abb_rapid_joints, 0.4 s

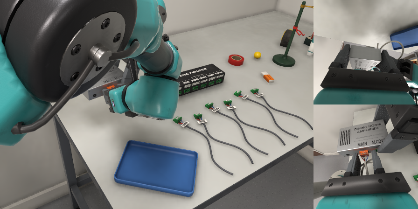R joints -10 50 87 62 46 60, 663 29 139, 12 88 -46, 99 -13 0, 31. L joints -17 61 58 -14 88 17, 722 82 152, -34 5 -94, -14 -99 0, 75. Camera 293 -460 574, 58 54 -61, 70 -71 5
T_ROB_R: MoveAbsJ [-10.0,49.5,86.6,61.9,46.2,60.1], vmax, fine, tool0;
T_ROB_R: g_MoveTo 31.3;
T_ROB_L: MoveAbsJ [-17.5,60.9,57.7,-14.3,88.3,17.0], vmax, fine, tool0;
T_ROB_L: g_MoveTo 74.6;

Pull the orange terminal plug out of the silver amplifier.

T_ROB_R: MoveAbsJ [-10.1,49.9,86.4,62.1,46.1,60.0], vmax, fine, tool0;
T_ROB_R: g_MoveTo 0.3;
T_ROB_L: MoveAbsJ [-17.5,61.0,57.3,-14.1,88.8,16.9], vmax, fine, tool0;
T_ROB_L: g_MoveTo 64.7;
